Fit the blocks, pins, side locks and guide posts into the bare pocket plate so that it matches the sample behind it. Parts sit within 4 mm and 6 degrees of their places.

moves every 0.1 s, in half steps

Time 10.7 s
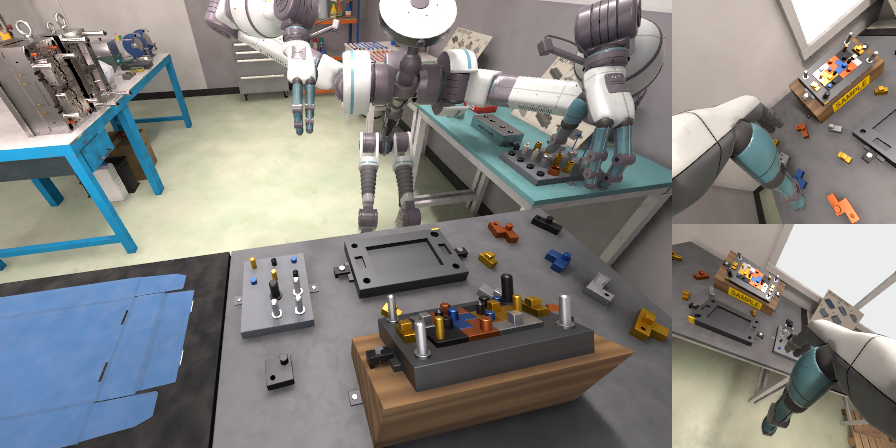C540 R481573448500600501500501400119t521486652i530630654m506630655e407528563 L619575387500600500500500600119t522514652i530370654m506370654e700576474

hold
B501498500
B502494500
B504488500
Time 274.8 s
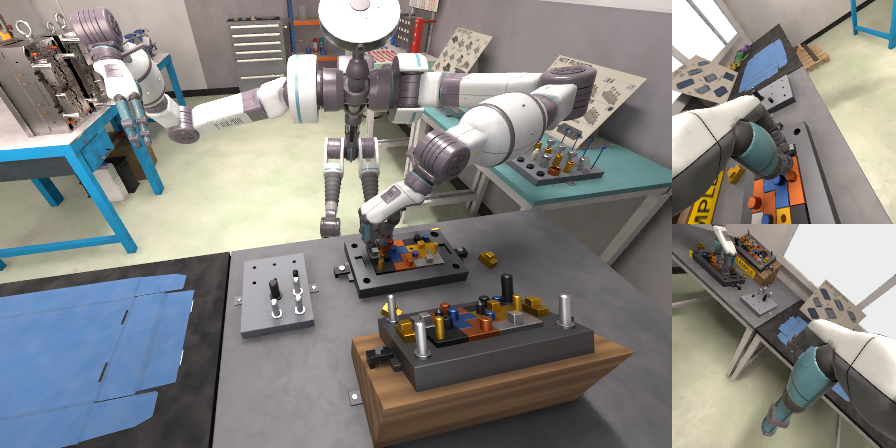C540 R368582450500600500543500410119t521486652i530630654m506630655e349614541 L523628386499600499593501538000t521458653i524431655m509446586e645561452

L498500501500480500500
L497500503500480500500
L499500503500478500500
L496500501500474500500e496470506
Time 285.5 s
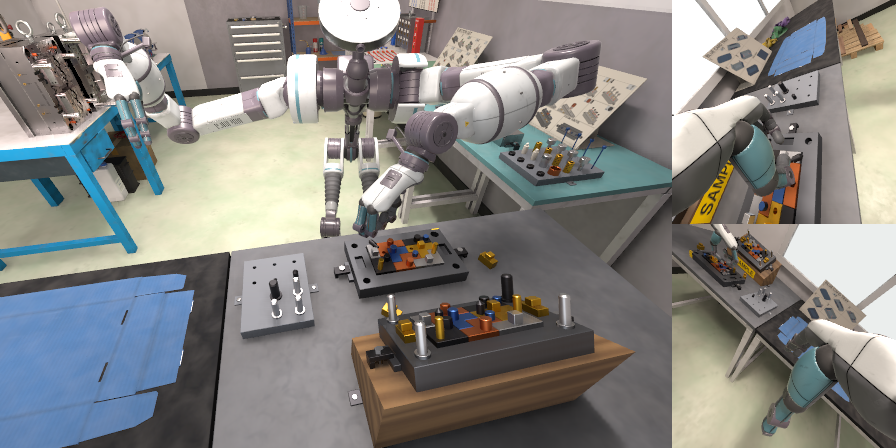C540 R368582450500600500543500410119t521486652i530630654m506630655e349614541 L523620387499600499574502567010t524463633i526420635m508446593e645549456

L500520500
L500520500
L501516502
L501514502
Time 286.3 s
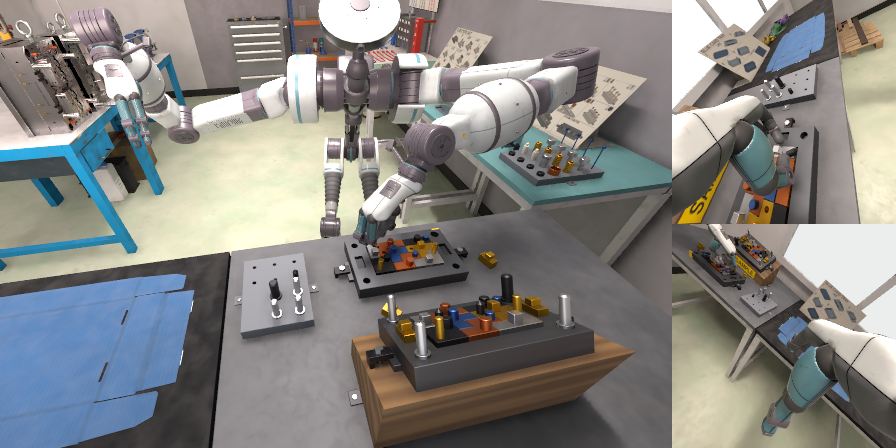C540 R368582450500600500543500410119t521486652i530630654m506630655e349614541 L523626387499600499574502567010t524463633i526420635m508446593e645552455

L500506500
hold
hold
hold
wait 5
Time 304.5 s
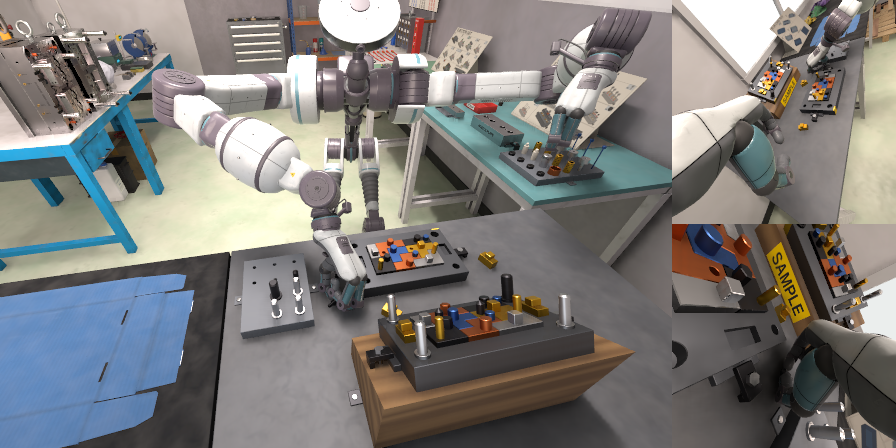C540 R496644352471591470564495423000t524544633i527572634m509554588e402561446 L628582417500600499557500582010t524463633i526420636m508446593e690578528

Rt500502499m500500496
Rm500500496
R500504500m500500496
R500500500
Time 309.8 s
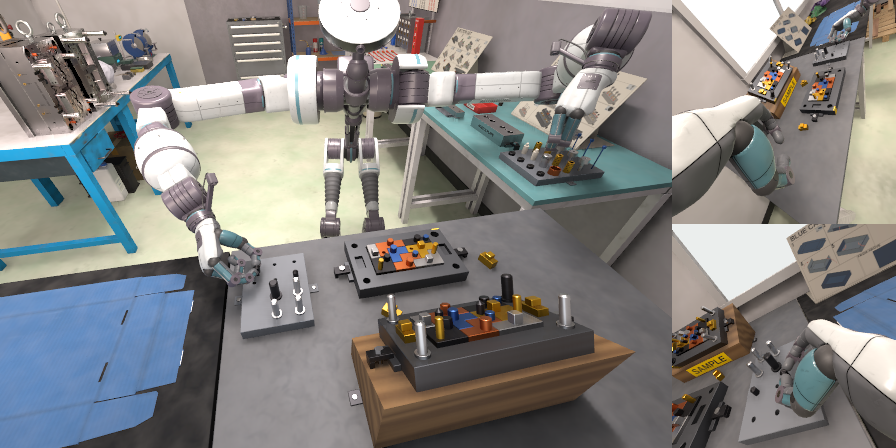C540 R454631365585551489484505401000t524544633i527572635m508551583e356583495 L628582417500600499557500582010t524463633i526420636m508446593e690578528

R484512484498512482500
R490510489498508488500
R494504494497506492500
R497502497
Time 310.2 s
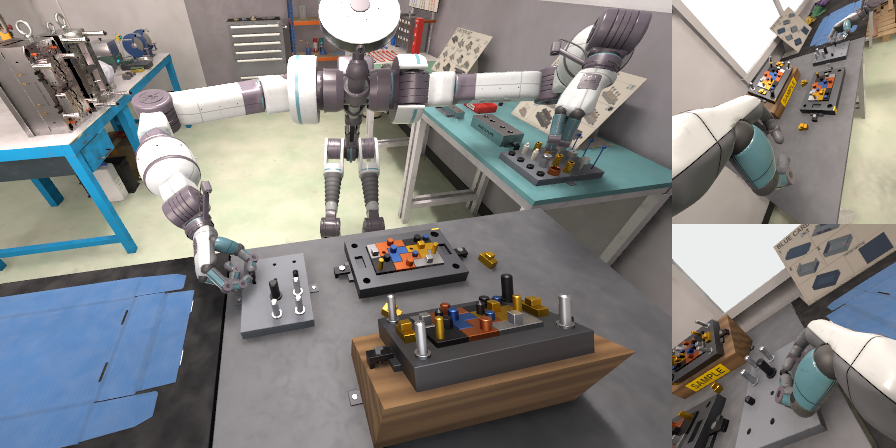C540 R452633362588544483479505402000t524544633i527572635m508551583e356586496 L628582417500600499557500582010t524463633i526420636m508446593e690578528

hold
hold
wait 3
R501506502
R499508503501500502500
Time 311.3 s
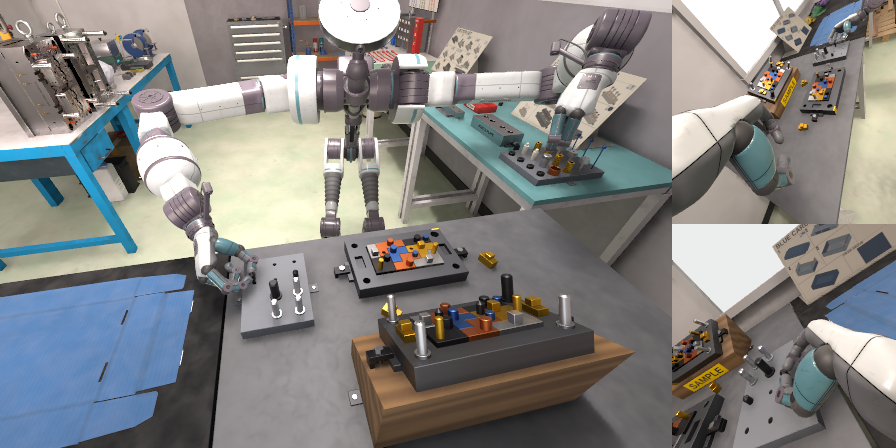C540 R451634363588545483478505402000t524544633i527572635m508551583e356586496 L628582417500600499557500582010t524463633i526420636m508446593e690578528

hold
R500502500500498500500
R498504501
R498506501499500498500e500500500
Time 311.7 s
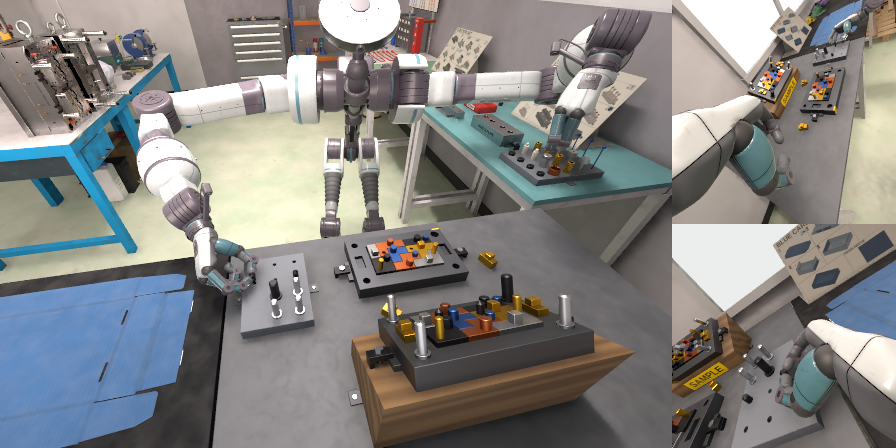C540 R451634363588545484479505402000t524544633i527572635m508551583e356587496 L628582417500600499557500582010t524463633i526420636m508446593e690578528

R500504500e501494497
R502504499e501494497
Re501494497
R500502500
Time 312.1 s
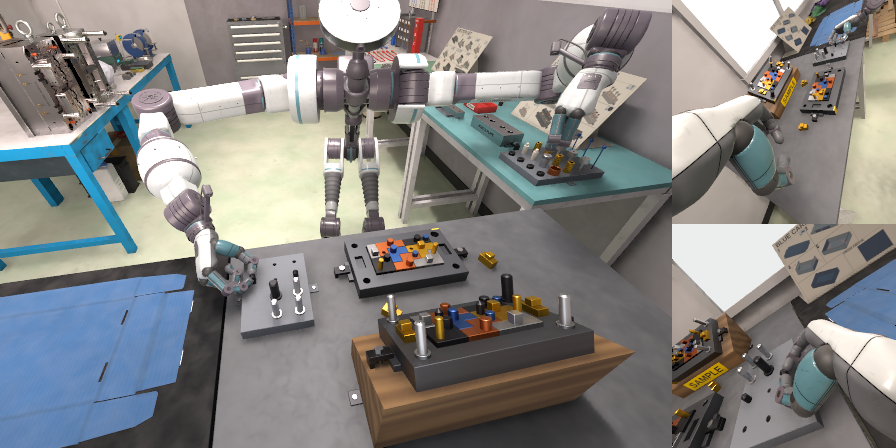C540 R451635363588544483479505402000t524544633i527572635m508551583e356586495 L628582417500600499557500582010t524463633i526420636m508446593e690578528

hold
hold
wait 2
R500504500501500504500
R500508500502500506500
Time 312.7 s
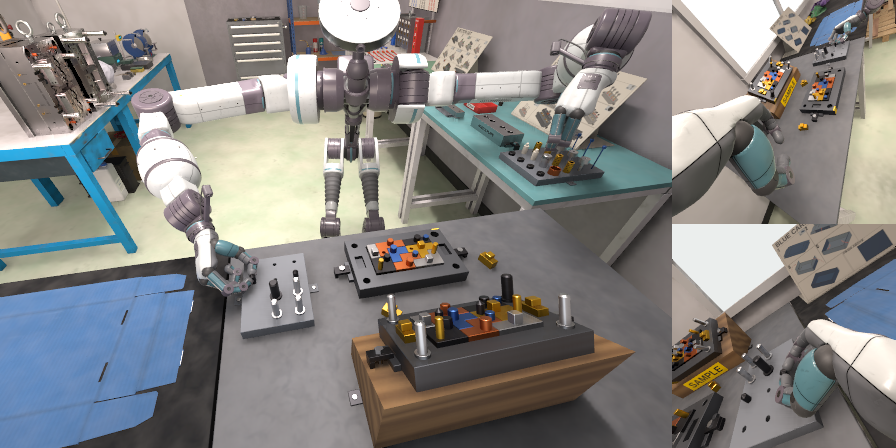C540 R451636363588545483479505402000t524544633i527572635m508551583e356585495 L628582417500600499557500582010t524463633i526420636m508446593e690578528

R500508500
R500510500
hold
hold
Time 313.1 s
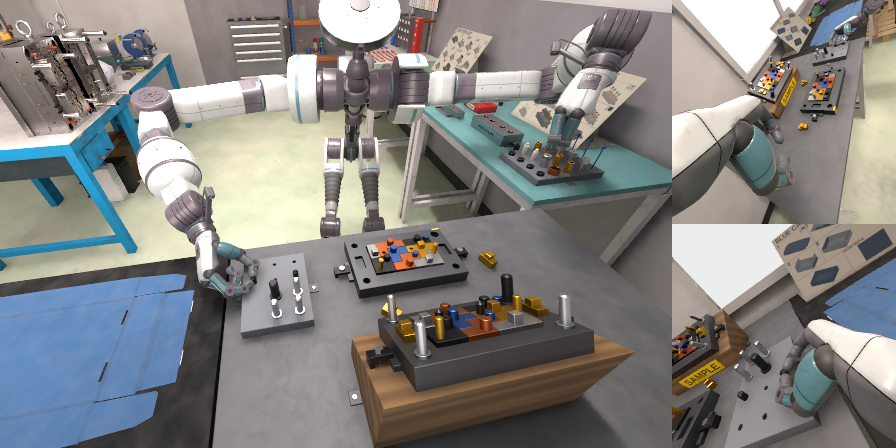C540 R451637363587546484479505402000t524544633i527572635m508551583e356584494 L628582417500600499557500582010t524463633i526420636m508446593e690578528

R498500501
hold
hold
hold
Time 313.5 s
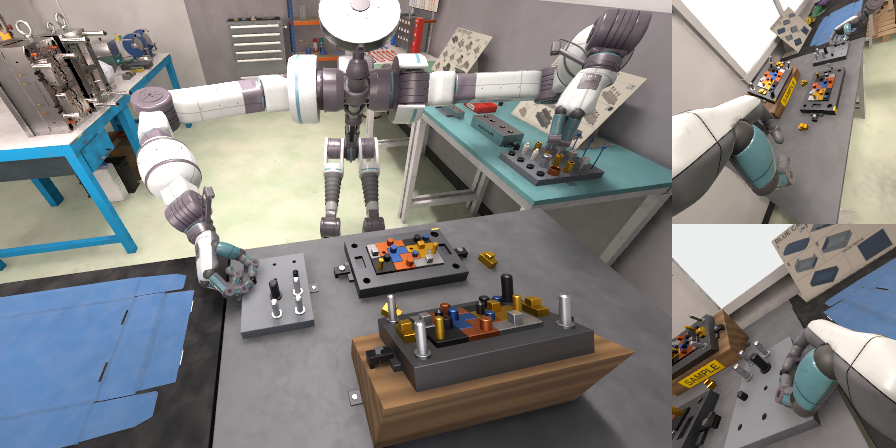C540 R451637363587546484479505402000t524544633i527572635m508551583e356584494 L628582417500600499557500582010t524463633i526420636m508446593e690578528

Lt500501501i499498502
Lt500508509i497489512
Lt500525519i495470519
Lt498541518i496459514
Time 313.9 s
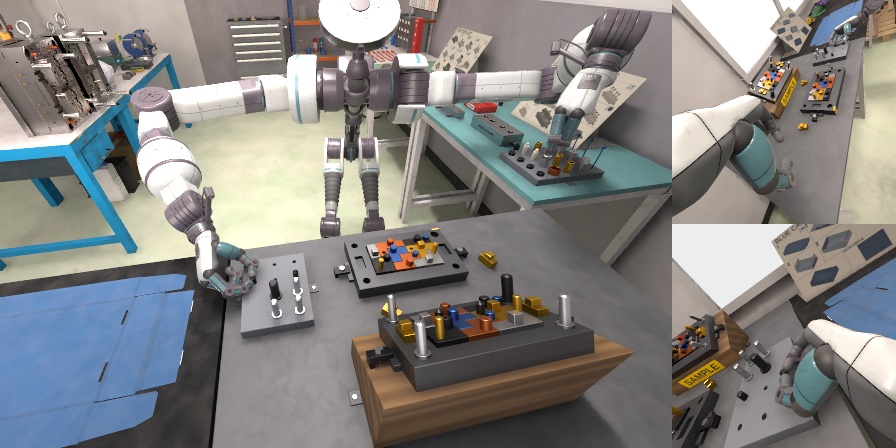C540 R451637363587546484479505402000t524544633i527572635m508551583e356584494 L628582417500600499557500582027t524473644i523406649m508446593e690578528

Lt499537509i499466504
Lt498524500i500484499
Lt499512497i501494498
Li500497499
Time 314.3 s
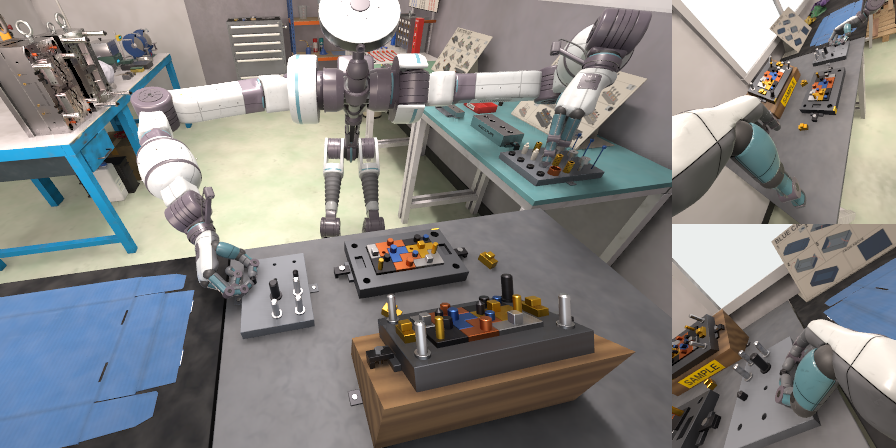C540 R451637363587546484479505402000t524544633i527572635m508551583e356584494 L628582417500600499557500582081t522511653i521373653m508446593e690578528

hold
Lt500501500
hold
Rt500501500i500499500 L493500498500496500500t500491502i500509502
Rt500501500i500499500 L478502492500492500500t500488502i500511502
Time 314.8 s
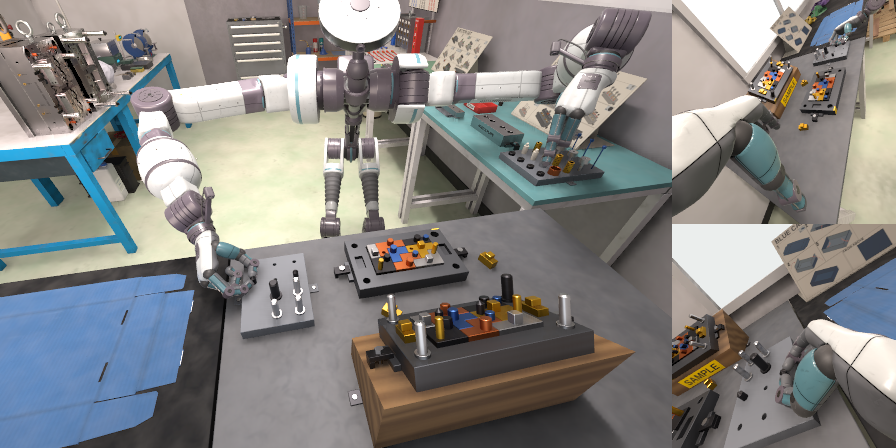C540 R451637363587546484479505402000t524544633i527572636m508551583e356584494 L628582417500600499556500583083t522512652i521373653m508446593e690578528

R500500500t500499500i500501500 L460506486500488500500t500486501i500511501
L443508481500484500500t500489500i500509500
Rt500498500i500502500 L429510477500480500500t500490500i500509500
Rt500498500i500502500 L417512473498476501500t500490500i500510500
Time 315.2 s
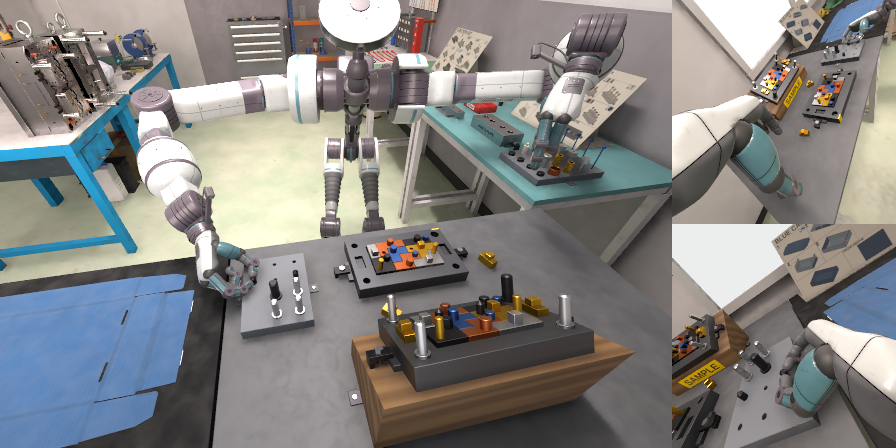C540 R451637363587546484479505402000t524543633i527573636m508551583e356584494 L617583413500600500547500588059t522496653i522387655m508446593e689575521

R500498500t500495500i499505500m500500501 L408516470498474501500t500490500i500511500e485474444
R500496500t500495500i499506500m501502505 L403520469498472501500t500490500i500511500e480468435
R500492500m501502506 L403520469498472501500t500491500i500511500e476468428
R499486503m501502506 L403524469498472501500t499491500i500510500e468470418
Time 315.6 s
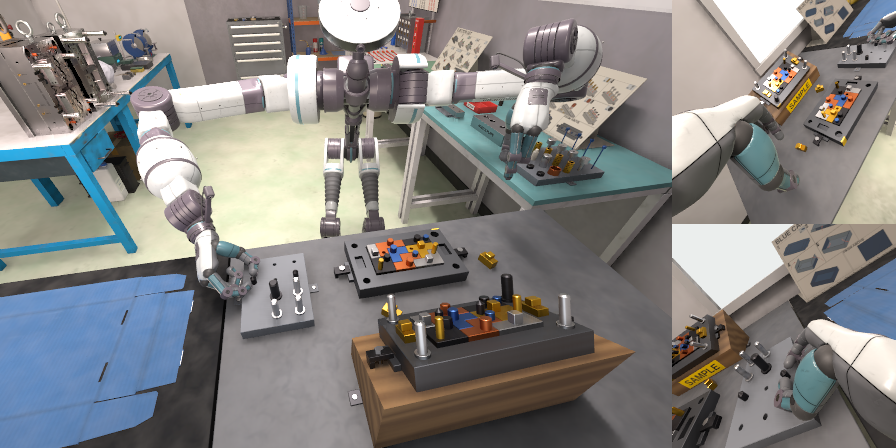C540 R451636363587546484479505402008t524538633i526579636m508552587e356584495 L597587407500600499528501596040t522484654i522401655m508446593e684569507

R494480508501498504500m500502505 L403528469500472500500t500491500i501511500e462468411
R486474515502494506500 L403530469498472501500t500491500i501511500e458468411
R477468527501492510500m500501502 L405532468498472501500t500490500i501511500
R468462542503488516500 L405536468498472501500t500490500i500505500
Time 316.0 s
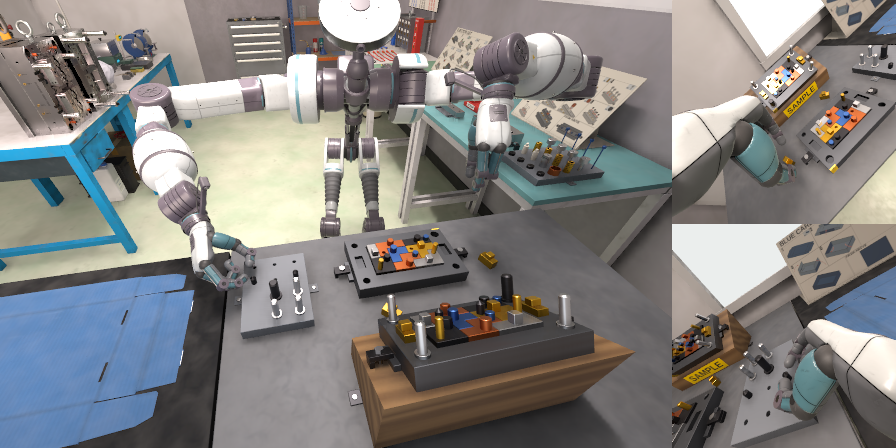C540 R449632366586550487482505402010t524537633i526580636m509554592e355582498 L577593400500600499508501600022t521473654i523415655m508446593e675563488

R460454556503484520500m500500501 L406538470498472501500t500490500i500505500e433476402
R453450566502480525500 L406538470498474501500t500496500i500504500e426472405
R446446573501478529500 L406536470499474498500t500500499i500501500
R445442575501476529500 L406536470499472498500t500496499i501505499m500500498
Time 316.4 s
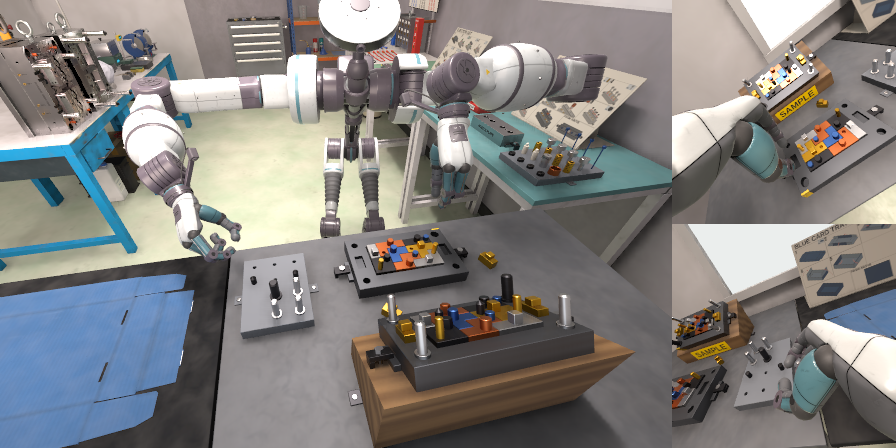C540 R440623378579562496492505400010t524537633i526580636m509554593e350579511 L559600395500600499491501600012t521465654i523419655m508446593e660558468

R446442577501476529500 L406540470498472501500t500499500i500501500m500499500e406486409
R445440575499476530500 L407540468498474501500t500499500i500502500
R446438577498476530500 L408538470497474499500t500496499i500504499m500500498
R446436577497476528500 L406536470499472498500t500499500i500499500m500500501e389498421
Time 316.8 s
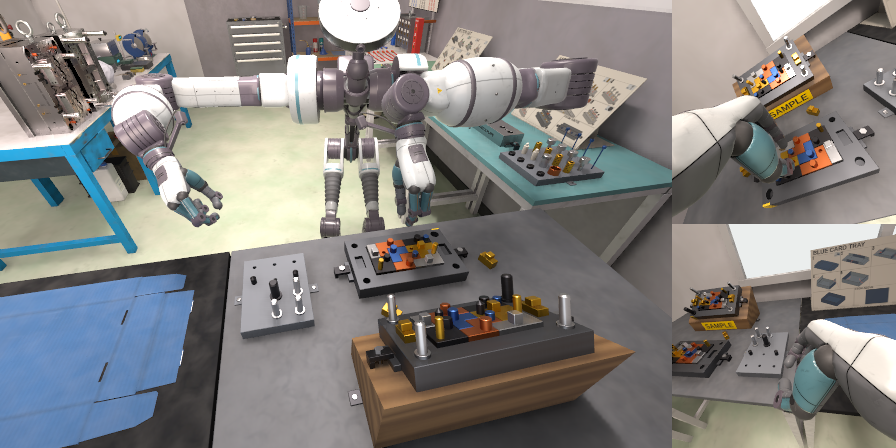C540 R427610396561579508509503400010t524537633i526580636m509554593e347579523 L537609388500600498469502595009t522463653i523422654m508445592e639556449

R444438578497478528500 L403536469500472500500i500499500m500500501e385498429
R444440580495476529500 L403534469498472501500e382500436
R445444582492476528500 L406534470497472499500e380506443
R445444582492476528500 L405528468497472499500e380512450
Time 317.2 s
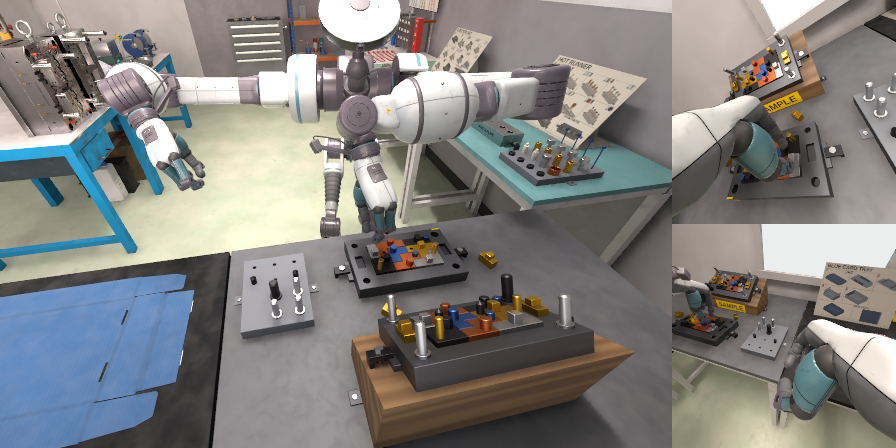C540 R415598413543590512524502403010t524537633i526580636m509554593e346581534 L517617381501600498450502586009t521463653i523421654m509445593e614556435

R443450582492476528500 L401526468498472501500e370498459
R444452584491476528500 L401522468498472501500e366478471
R443460587489476529500 L403522469499472498500e370488478
R443462587488476527500 L406514470497474499500e372504482
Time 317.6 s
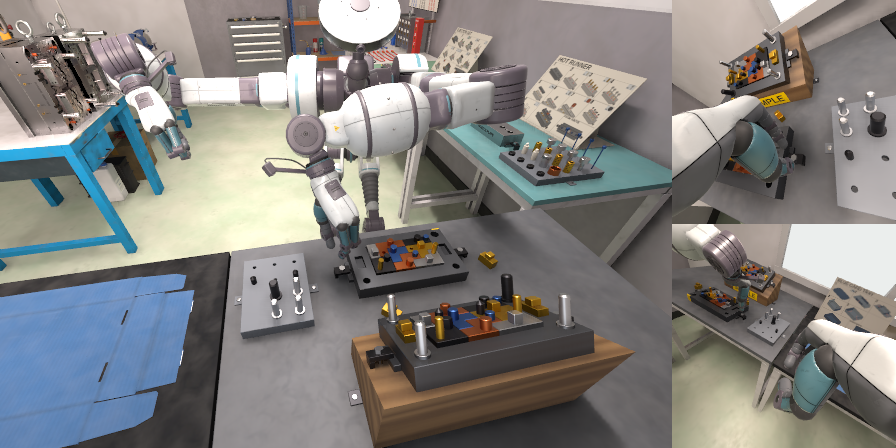C540 R402589431522597510539500408010t524537633i526580636m509554593e345585545 L496622374501600498433502574009t521463653i523421654m509445593e587555428

R447472581489476525500 L411516473498476501500e381522485
R453476573489478523500 L420514474498478501500e392516494
R461482559490482520500e504522537 L435510477498482501500e410502503
R469488546492488515500e504514530 L453506484498486501500e430498505
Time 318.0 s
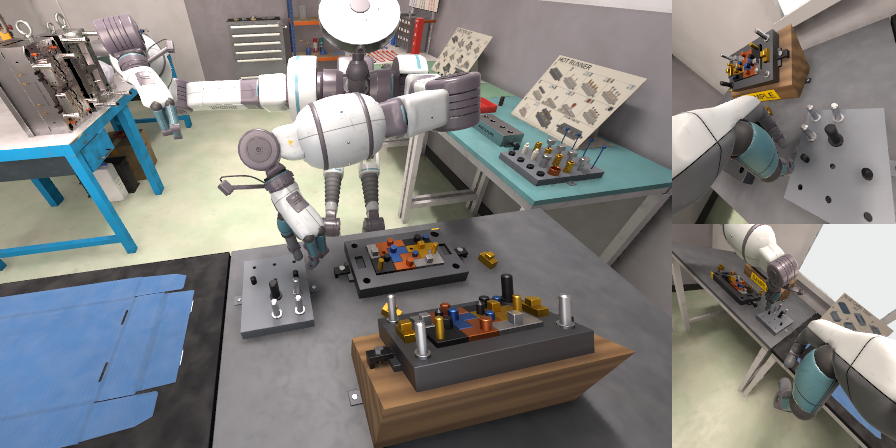C540 R391584446505600502552500415010t524537633i526580636m509554593e346592554 L479625369502600498422503562009t521463653i523421654m509445593e564558427

R480490530495492510500 L469500489498490501500e454504503
R491496518 L484504495e480518498
R496498506501496502500 L494502496e494518496
hold
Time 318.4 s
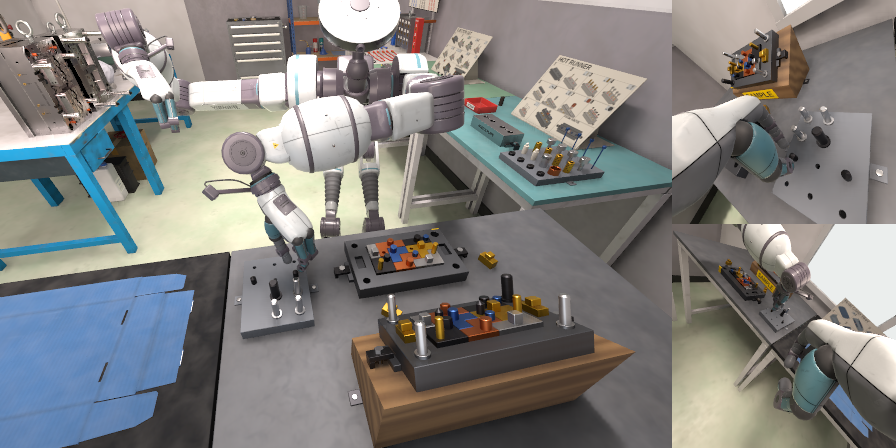C540 R388582450500600500556500417010t524537633i526580636m509554593e346593557 L475625367502600498419503558009t521463653i523421654m509445593e558560427

L500502500
hold
hold
hold
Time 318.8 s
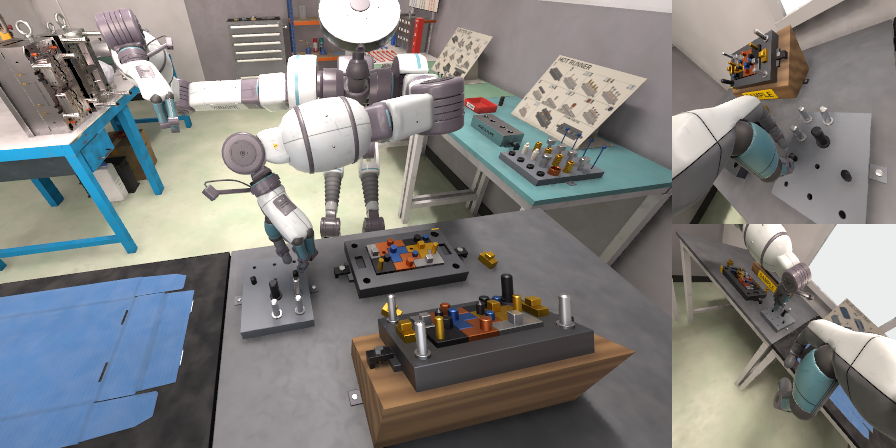C540 R388582450500600500556500417010t524537633i526580636m509554593e346593557 L475625367502600497419503559009t521463653i523421654m509445593e558560427

hold
L500512500
L500522500500498500500
L500526500
L500520500
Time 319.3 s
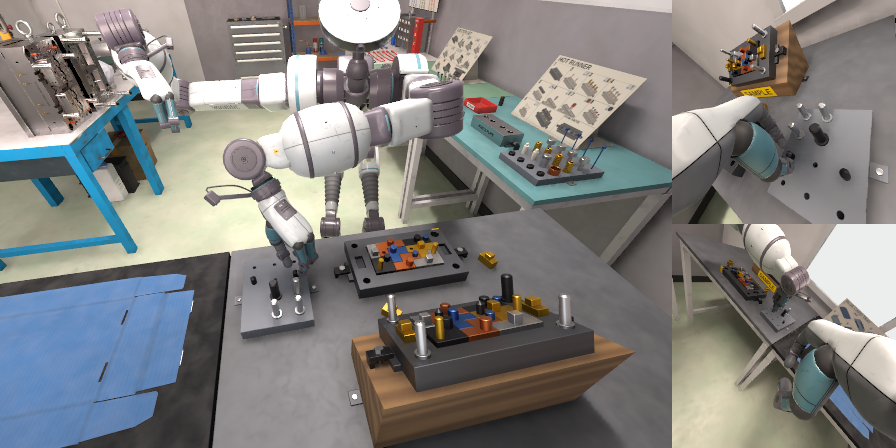C540 R388582450500600500556500417010t524537633i526580636m509554593e346593557 L475628367502600497419503558009t521463653i523421654m509445593e558563426

L500514500
L500510500
hold
hold
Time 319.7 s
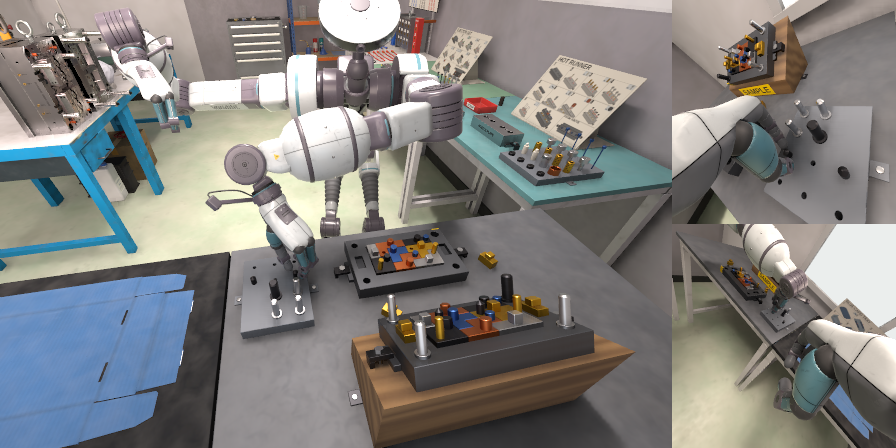C540 R388582450500600500556500417010t524537633i526580636m509554593e346593557 L475631367502600497418503558009t521463653i523421654m509445593e557564426

hold
Lt500498500
Lt500495500i500503500
hold
Lt500496500i500503500
Lt500496500i501504500
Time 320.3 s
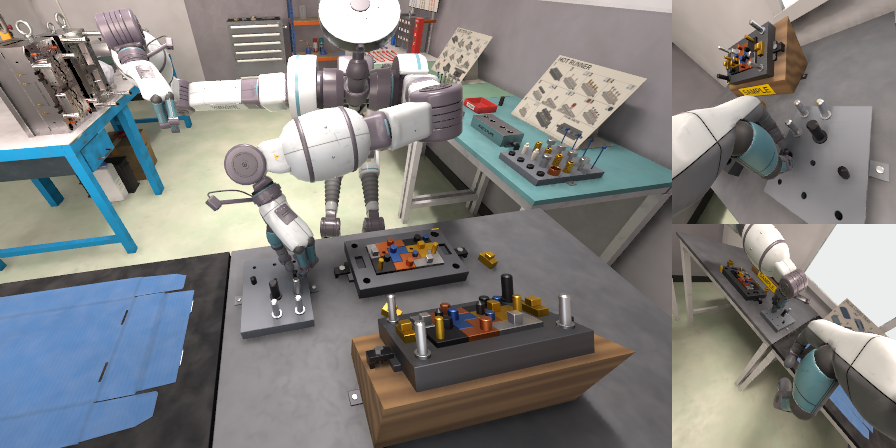C540 R388582450500600500556500417010t524537633i526580636m509554593e346593557 L475631367502600497419503558003t522458653i524424655m509445593e557564426

Lt500496500
Lt500496500i501504500
L500502500t500498499i500501499m500500499
Lt500495498i500505498m500500497
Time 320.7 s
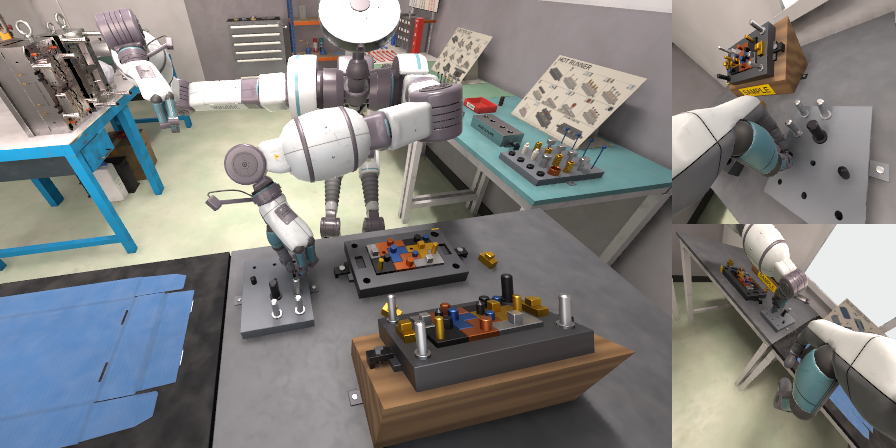C540 R388582450500600500556500417010t524537633i526580636m509554593e346593557 L475631367502600497418503558000t522456653i524426655m509445593e557564426

Lt501492497i501508497m500501496
Lm500500496
Lm500500496
Lm500500496
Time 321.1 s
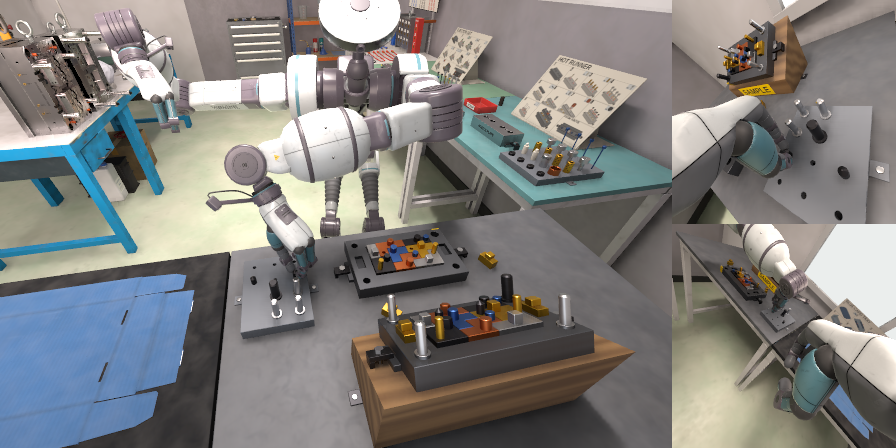C540 R388582450500600500556500417010t524537633i526580636m509554593e346593557 L475631367502600497418503558000t522455653i524426654m509445587e557564426

L500498500m500500496
L500496500m500500496
L500492500
L500488500m500500496
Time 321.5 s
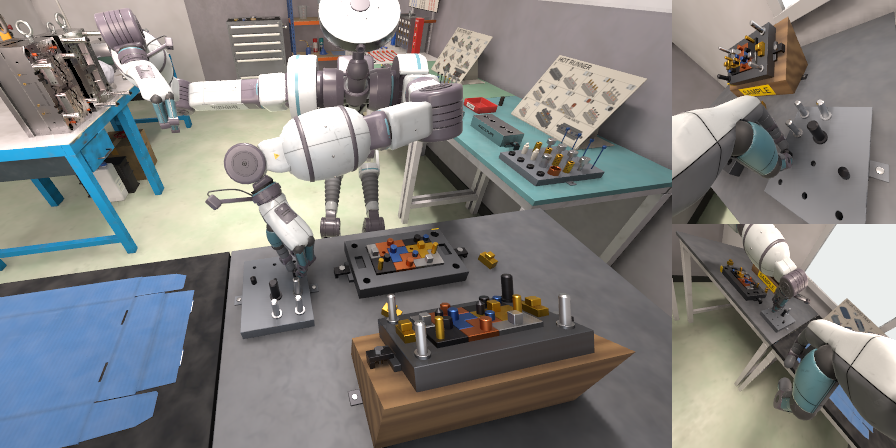C540 R388582450500600500556500417010t524537633i526580636m509554593e346593557 L475630367502600497419503558000t522455653i524426654m509445583e558564426

L500484500
L500484500m500500497
L500482500m500499498
L500482500e499484503
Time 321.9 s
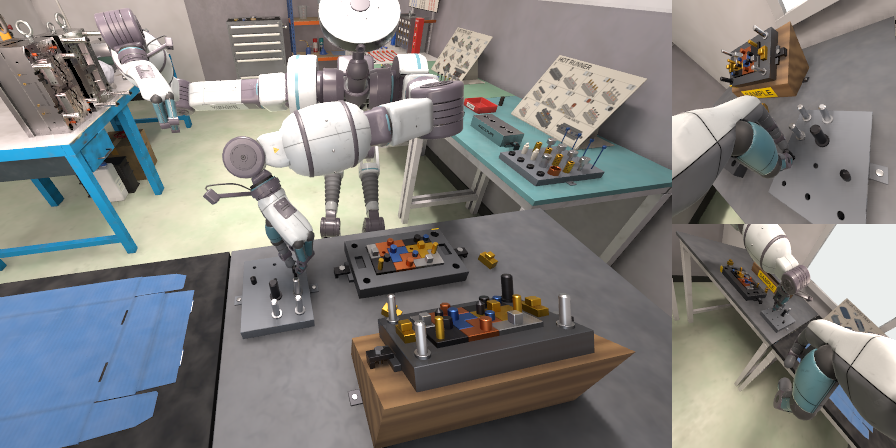C540 R388582450500600500556500417010t524537633i526580636m509554593e346593557 L475626367502600497418503558000t522455653i524426654m509445579e558562426

L500484500
L500486500
hold
hold
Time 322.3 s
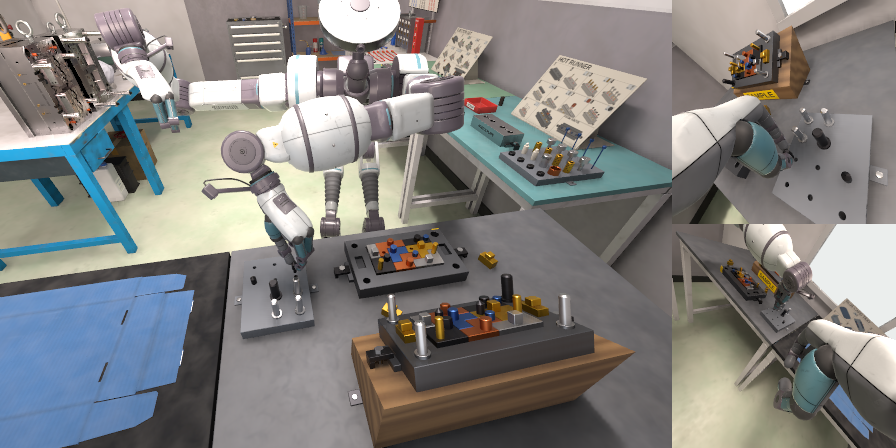C540 R388582450500600500556500417010t524537633i526580636m509554593e346593557 L475624367502600497418503558000t522455653i524426654m509444579e558560427

hold
Lm499501501
hold
Lm499501501
Lm500501501
hold
Lm500501501
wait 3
L515486506e510470505
